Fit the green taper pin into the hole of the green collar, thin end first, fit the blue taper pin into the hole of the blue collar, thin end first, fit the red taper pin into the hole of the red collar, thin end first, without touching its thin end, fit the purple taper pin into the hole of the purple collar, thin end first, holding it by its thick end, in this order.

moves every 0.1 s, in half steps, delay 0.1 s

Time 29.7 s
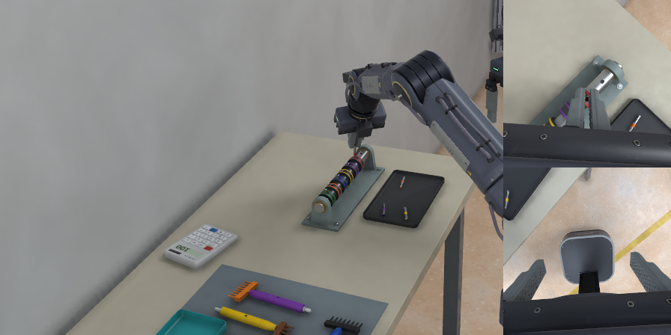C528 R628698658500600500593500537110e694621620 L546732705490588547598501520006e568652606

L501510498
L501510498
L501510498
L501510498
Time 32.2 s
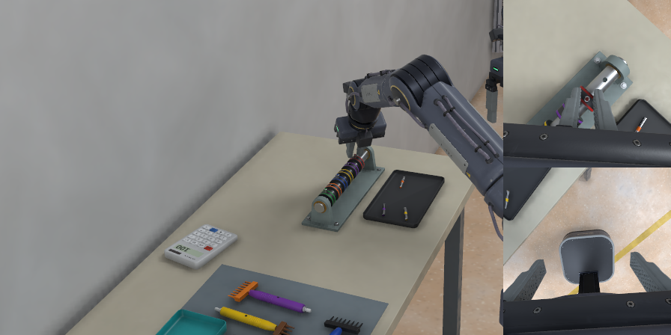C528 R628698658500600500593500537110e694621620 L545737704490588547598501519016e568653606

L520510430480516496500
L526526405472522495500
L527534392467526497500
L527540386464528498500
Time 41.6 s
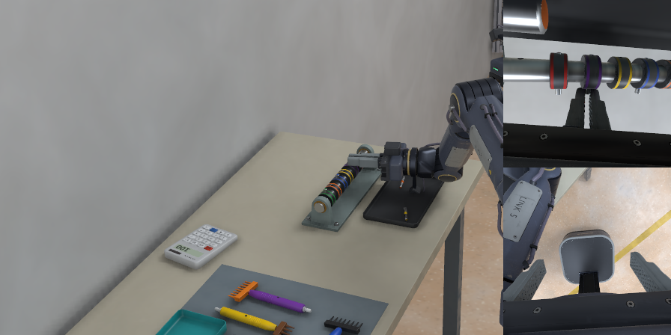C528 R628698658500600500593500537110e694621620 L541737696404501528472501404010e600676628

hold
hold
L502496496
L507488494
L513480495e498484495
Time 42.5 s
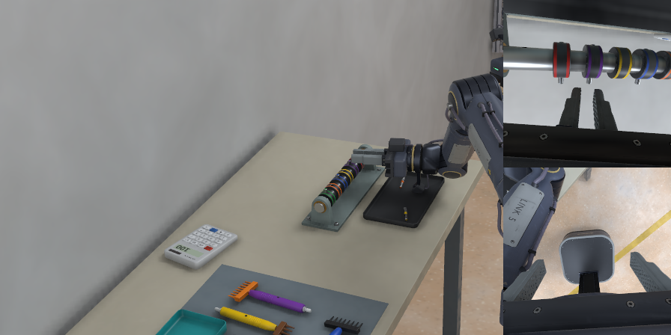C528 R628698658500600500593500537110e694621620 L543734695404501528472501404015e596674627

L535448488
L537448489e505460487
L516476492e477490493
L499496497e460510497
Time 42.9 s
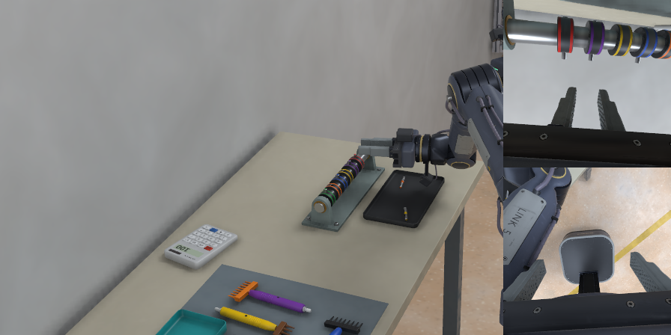C528 R628698658500600500593500537110e694621620 L549726693404501529471501404027e595667625

Le456518497
L503492497502500501513e459512494
L521466491e479488489
L536442487e483472484
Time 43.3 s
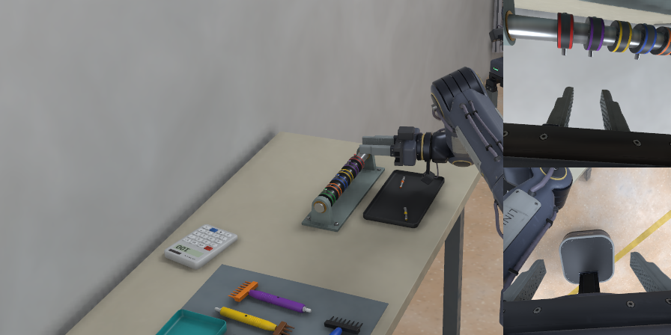C528 R628698658500600500593500537110e694621620 L549725693404501528472501404040e588668623

L531454489e477484486
L511482494e472508495
L500498500500500500504e472520499
L503492497e483512499
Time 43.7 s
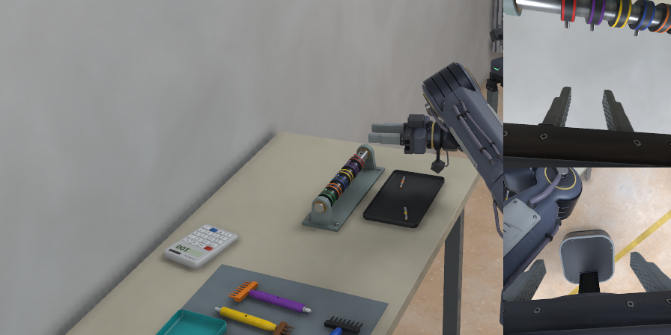C528 R628698658500600500593500537110e694621620 L554718692404501529471501404044e583667621

L511480494e495496496
L513480495e502492496
hold
hold
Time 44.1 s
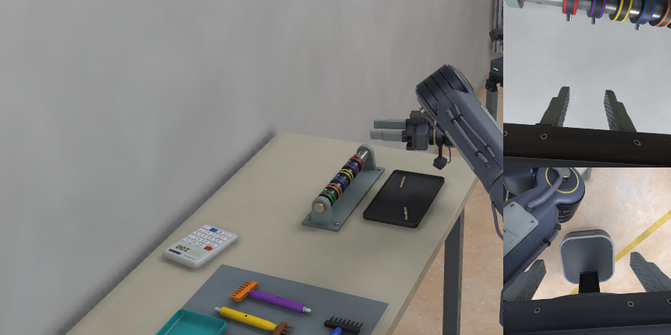C528 R628698658500600500593500537110e694621620 L556715691404501529471501404044e582666621

hold
hold
hold
hold
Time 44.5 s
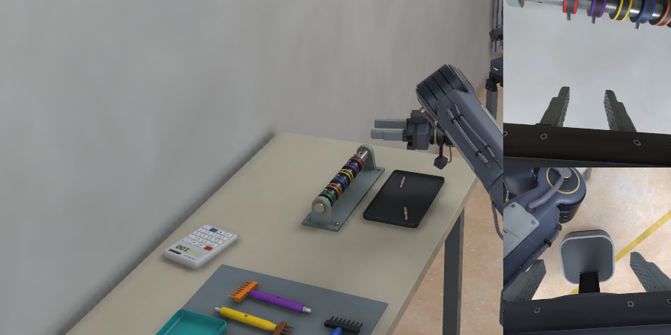C528 R628698658500600500593500537110e694621620 L556715691404501529471501404044e582666621

hold
hold
hold
hold
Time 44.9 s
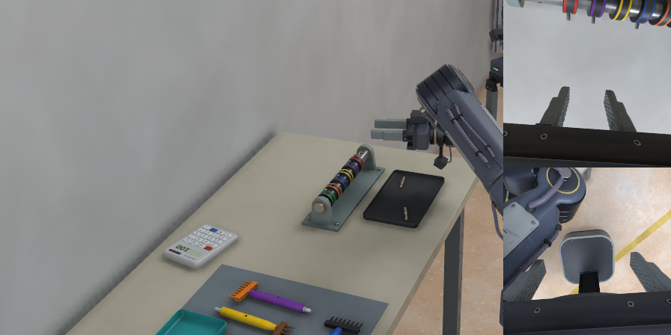C528 R628698658500600500593500537110e694621620 L556715691404501529471501404044e582666621

done
